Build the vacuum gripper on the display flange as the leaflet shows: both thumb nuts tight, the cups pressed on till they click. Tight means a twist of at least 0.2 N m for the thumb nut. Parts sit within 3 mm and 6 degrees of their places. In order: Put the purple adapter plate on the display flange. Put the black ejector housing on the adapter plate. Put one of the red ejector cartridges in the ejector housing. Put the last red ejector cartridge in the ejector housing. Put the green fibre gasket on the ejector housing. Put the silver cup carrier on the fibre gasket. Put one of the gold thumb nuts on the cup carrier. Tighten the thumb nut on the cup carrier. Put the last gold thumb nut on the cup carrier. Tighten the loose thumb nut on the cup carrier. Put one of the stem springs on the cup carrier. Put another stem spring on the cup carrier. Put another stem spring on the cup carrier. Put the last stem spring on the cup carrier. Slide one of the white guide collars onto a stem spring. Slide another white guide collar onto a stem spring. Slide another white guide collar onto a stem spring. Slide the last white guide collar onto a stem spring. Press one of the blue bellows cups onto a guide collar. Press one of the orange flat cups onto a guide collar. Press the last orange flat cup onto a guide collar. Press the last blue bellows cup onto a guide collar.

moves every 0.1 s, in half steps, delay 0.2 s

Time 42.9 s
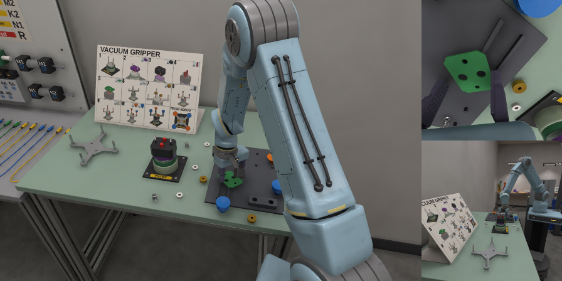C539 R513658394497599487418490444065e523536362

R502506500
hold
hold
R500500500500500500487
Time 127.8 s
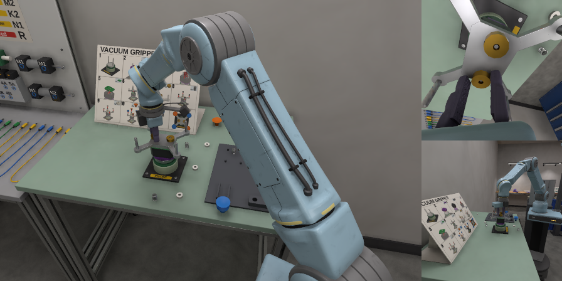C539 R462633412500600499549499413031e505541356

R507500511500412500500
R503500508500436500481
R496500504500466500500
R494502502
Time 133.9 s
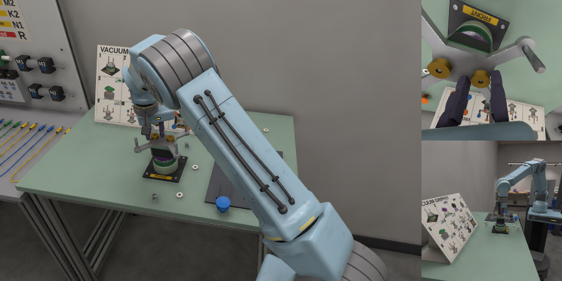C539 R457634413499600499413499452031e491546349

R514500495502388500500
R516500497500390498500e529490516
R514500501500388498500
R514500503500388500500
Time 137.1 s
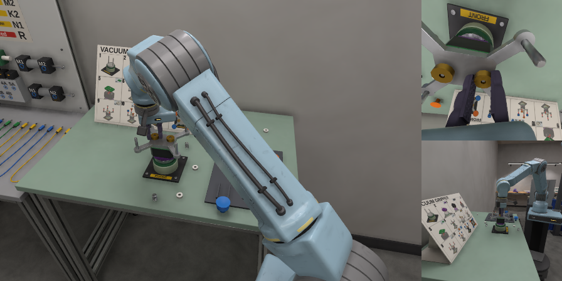C539 R457634414499600499403499475022e489547348

R505498512500610502500
R507498509500610500500
R509498507500610502500
R510498505500612502500
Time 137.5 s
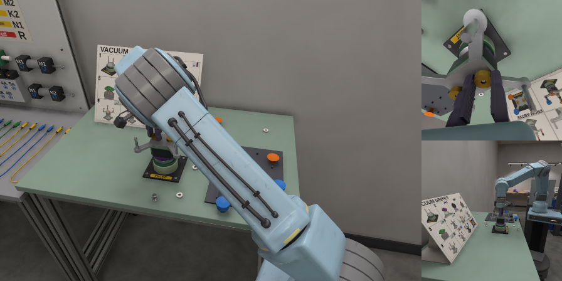C539 R458634417499600500423499563022e482552344

R510498503500612500500
R510498501500610500500
R512498497500612500500e466536483
R512498495500612502500e466538483
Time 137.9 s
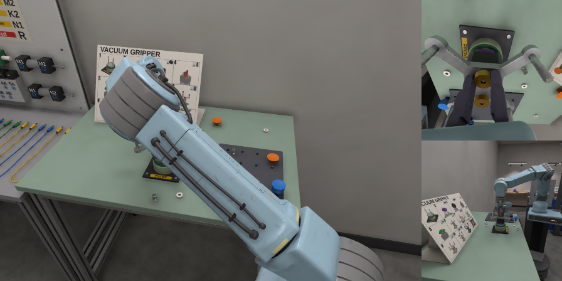C539 R460634418500600500485499599022e476558341

R509498493500608502500
R505496494500588500500
R504496494500566500500
R502496494500536500500
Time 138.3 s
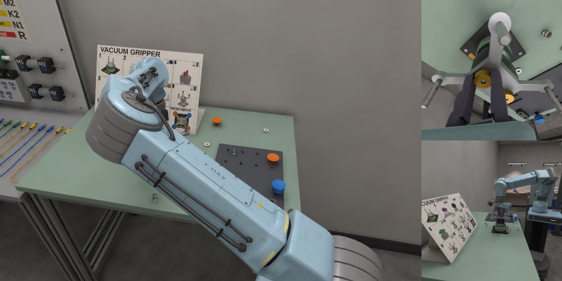C539 R462634417500600500563500578022e469566338

R500496496500514500500
hold
hold
R500498498498502500515
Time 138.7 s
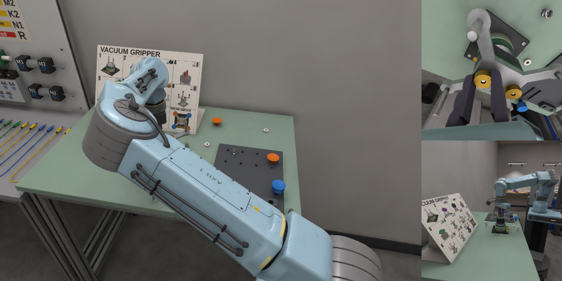C539 R463634417501600500583499556022e467569336

R500498498498502500509
hold
R498500496
R500500498
hold
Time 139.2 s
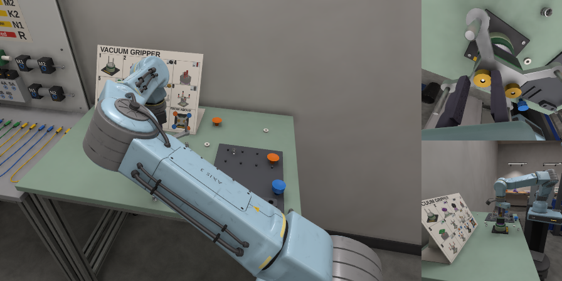C539 R463634417501600500583499555031e468569337

R504490504500498500492
R507472509502496500500
R520470526502490500500
R543484555500484500500
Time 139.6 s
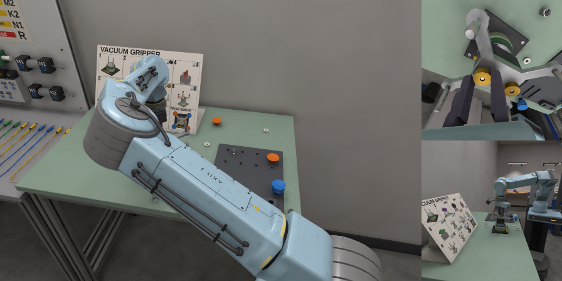C539 R463633417501600500583499555025e468568337

R556504574498482500500
R561512579498480500500
R560516577500480502500
R561522579500480502500
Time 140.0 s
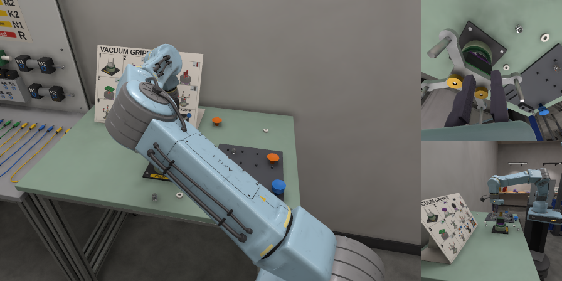C539 R472630429500600500576500565023e474567346

R552540566500482500500
R534566543500488500500
R511582515500492500500e498550522
R495582488e478542498
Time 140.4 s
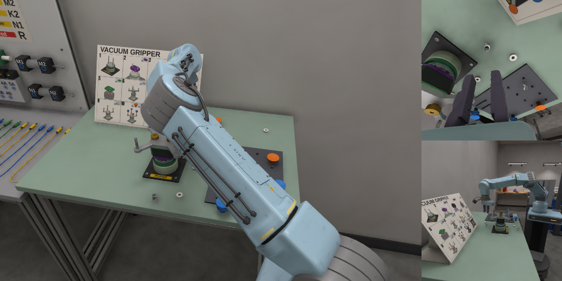C539 R484637445499600500567501574023e485572363

R488576479e473536488
R489558485e481528493
R496536494e490520497
R500516496
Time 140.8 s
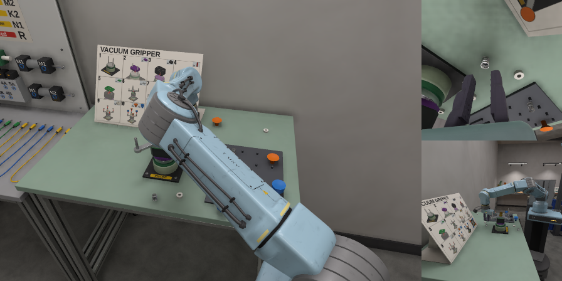C539 R483654443500600500565501576023e482581364

R500502498
hold
hold
hold
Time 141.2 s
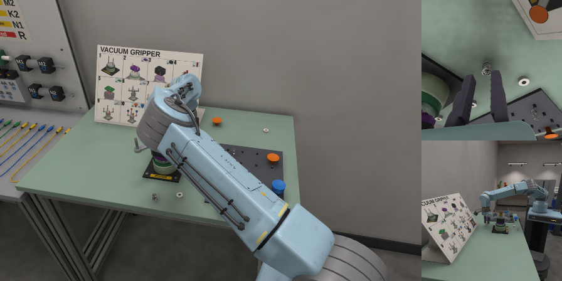C539 R483657442500600500565501576023e481584364

R502506500498502500500
R502512500
R502518500
R500518500
R500518500
R500518500500500500494
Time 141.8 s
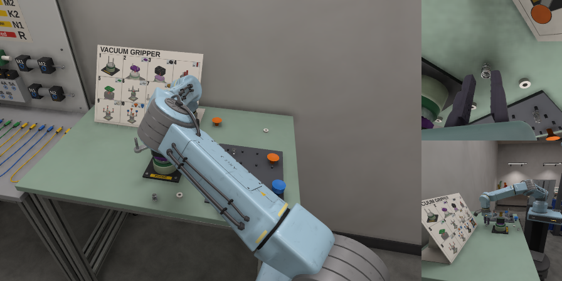C539 R483659442499600499566501575023e481585365

R500512498
hold
hold
R498498500500500500489
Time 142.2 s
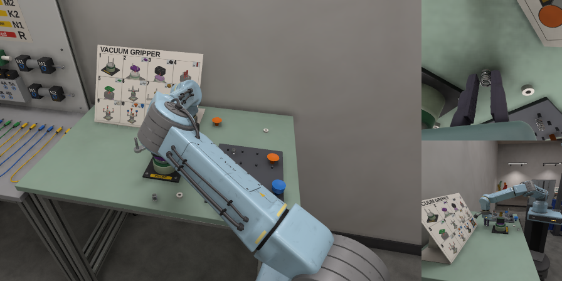C539 R483663442500600499566501575018e481587365

hold
R500500500
hold
R500498500
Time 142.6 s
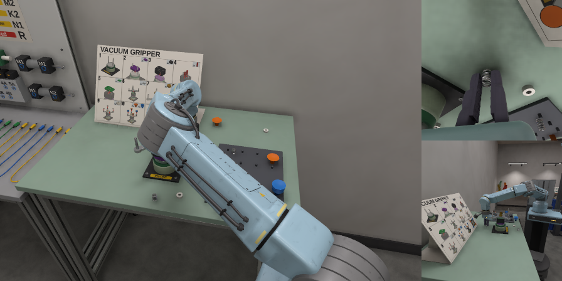C539 R483663442500600499566501575013e480587365

R500486500
R502470502
R505456508
R509450513
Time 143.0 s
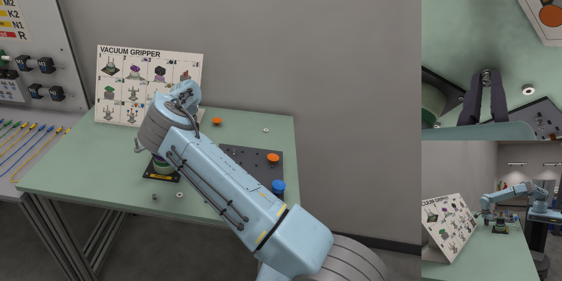C539 R483662442500600499566501575012e481586365

R509458513
R507468511
R502484506
R502494502
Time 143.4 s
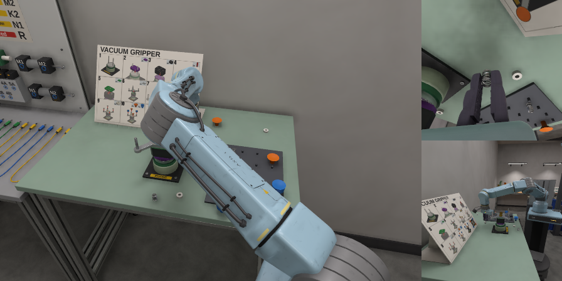C539 R485652444500600499566501575012e483581366

hold
hold
R498480500
R496456498
R485432493
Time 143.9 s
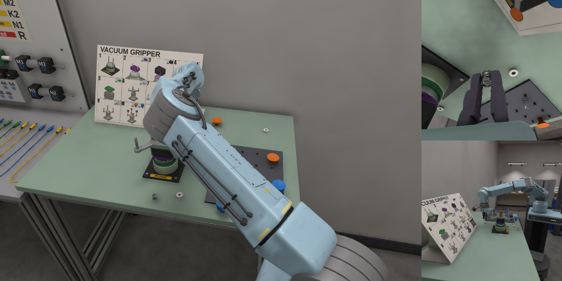C539 R485650445500600499566501575012e484580366

R473424488
R454424480
R442432473
R429444468
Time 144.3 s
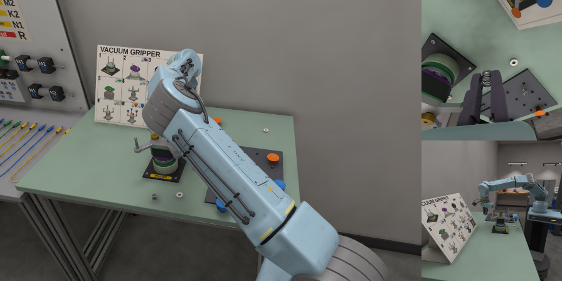C539 R482637444499600499566501576012e485573364

R423454466
R421462466
R429468468
R448488476
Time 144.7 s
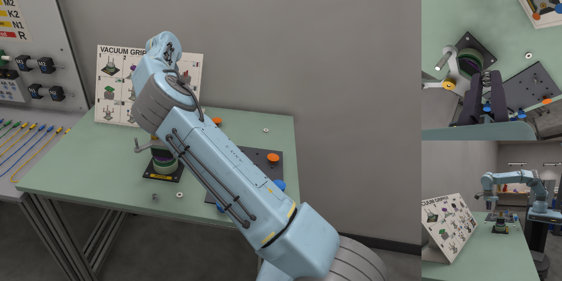C539 R467624437500600499566501575012e482568358

R469506484
R485510493
hold
hold
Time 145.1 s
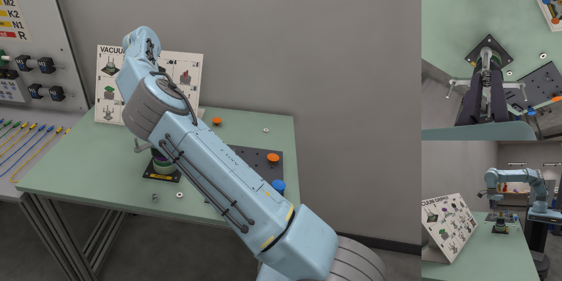C539 R455621432500600499566501575012e479569354

hold
R500504502
R500506502502500500500
R500506500
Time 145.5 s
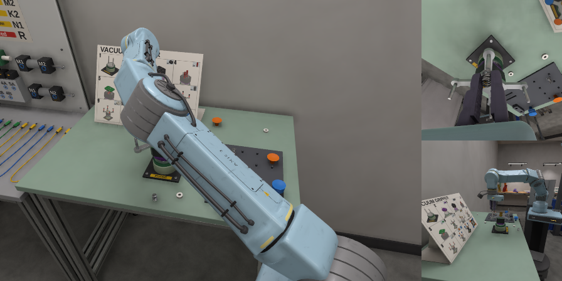C539 R455621431500600499566501575012e478569354

R500506498
R502508502e494510496
R502514502
R500524500
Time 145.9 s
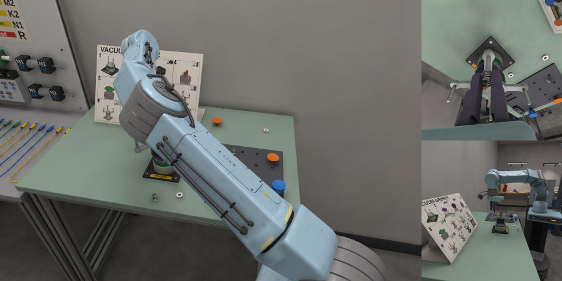C539 R455622431500600500566500576012e478569353

R500532500
R500538500
R500538500
R498526500
